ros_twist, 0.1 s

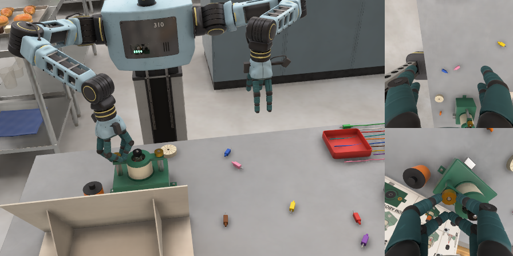R 534 -113 151, 14 11 -98, -62 79 0, 20, tips 19 -18 131, 19 19 131, -19 5 127, -19 -6 127. L 410 330 236, 0 0 -100, 100 0 0, 112, tips 19 66 131, 19 -66 131, -19 -66 131, -19 66 131. Base. Camera 1477 76 885, -82 3 -57, 8 99 -6

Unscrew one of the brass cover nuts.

right_twist: {linear: {x: -0.035, y: 0.016, z: 0.002}, angular: {x: 0.00, y: 0.00, z: 2.20}}
right_gripper: {position: 0.005}
right_thumb: {thumb_x: 0.000, thumb_y: 0.000, thumb_z: 0.000}
right_index: {index_x: 0.000, index_y: 0.000, index_z: 0.000}
right_middle: {middle_x: 0.000, middle_y: 0.000, middle_z: 0.000}
right_ring: {ring_x: 0.000, ring_y: 0.000, ring_z: 0.000}
left_twist: {linear: {x: 0.000, y: 0.000, z: 0.000}, angular: {x: 0.00, y: 0.00, z: 0.00}}
left_gripper: {position: 0.112}
left_thumb: {thumb_x: 0.000, thumb_y: 0.000, thumb_z: 0.000}
left_index: {index_x: 0.000, index_y: 0.000, index_z: 0.000}
left_middle: {middle_x: 0.000, middle_y: 0.000, middle_z: 0.000}
left_ring: {ring_x: 0.000, ring_y: 0.000, ring_z: 0.000}
cmd_vel: {linear: {x: 0.000, y: 0.000}, angular: {z: 0.00}}
